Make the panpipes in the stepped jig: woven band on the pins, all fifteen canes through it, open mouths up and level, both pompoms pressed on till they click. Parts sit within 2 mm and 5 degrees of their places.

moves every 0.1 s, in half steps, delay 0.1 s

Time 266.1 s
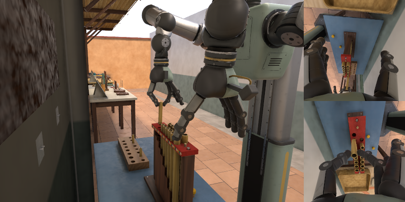C512 R510542447501600500595499531012t500484644i523588640m500513646r477582643e501443516 L532537355496599517405501470126t500576645i523426647m500426647r477426647e607449332

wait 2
R502498504
hold
R503502501499500498500
R505508498
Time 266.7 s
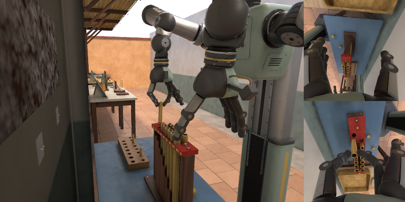C512 R510542447501600500595499532012t500484644i523588640m500513646r477582643e501443516 L532537355496599517405501470126t500576645i523426647m500426647r477426647e607449332

R505512496501498497500
R505514496501498497500
R504512498
hold
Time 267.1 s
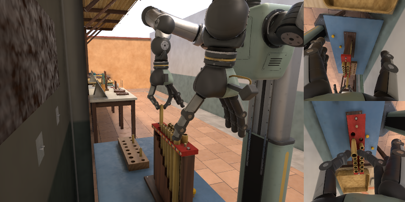C512 R511545446503600501595497532012t500484644i523588640m500513646r477582643e500445514 L532537355496599517405501470126t500576645i523426647m500426647r477426647e607449332

hold
R502498504
hold
R503500501
R502506499500502500500
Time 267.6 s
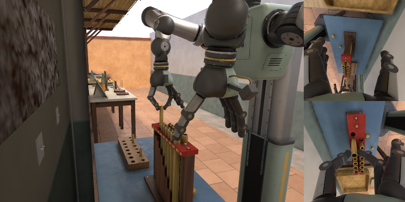C512 R511545446503600501595497532012t500484644i523588640m500513646r477582643e500445514 L532537355495599516405501470126t500576645i523426647m500426647r477426647e607449332

R502510499
R501512502
R502514504
R502516505
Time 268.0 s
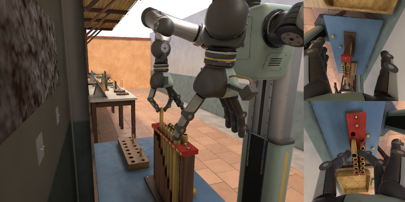C512 R511547445503600501595497531012t500484644i523588640m500513646r477582643e500447513 L532537355495599517405501469126t500576645i523426647m500426647r477426647e607449332

R502522504
R503532503
R503540501
R501542502e499520483
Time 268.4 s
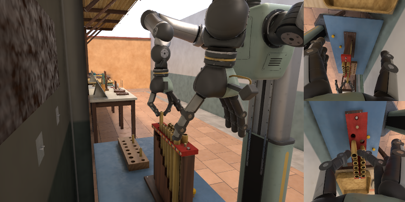C512 R511554445503600501595497532012t500484644i523588640m500513646r477582643e499452512 L532537355495599516405501470126t500576645i523426647m500426647r477426647e607449332

R502536504e499516487
R502524504e499518492
R502518504
R501518502
